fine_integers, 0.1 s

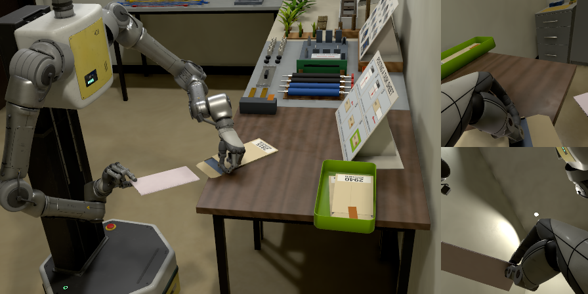R 294 -175 46, 93 -36 2, -1 3 100, 0, tips 17 42 133, 19 54 135, 7 49 68, -11 47 60. L 559 -8 8, -18 -29 -94, -85 53 0, 0, tips 19 -45 122, 19 -57 124, 7 -48 69, -11 -46 62. Base. Camera 1071 -1498 1000, -29 82 -49, 95 29 -7
29430,-17493,4566,13300,9322,9248,0,1716,4166,13330,1853,5446,13456,689,4894,6758,-1083,4658,6037,55875,-825,784,13755,-24683,2433,0,1877,-4531,12247,1943,-5727,12430,730,-4847,6858,-1066,-4609,6156,0,0,0

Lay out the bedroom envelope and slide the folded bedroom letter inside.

29431,-17501,4568,13296,9320,9249,0,1816,7267,11830,2424,2456,11708,687,4866,6816,-1082,4665,6039,55877,-824,760,13760,-24680,2431,0,1826,-4177,12245,1885,-5979,12428,681,-4744,7478,-1065,-4499,6772,5,-4,-2
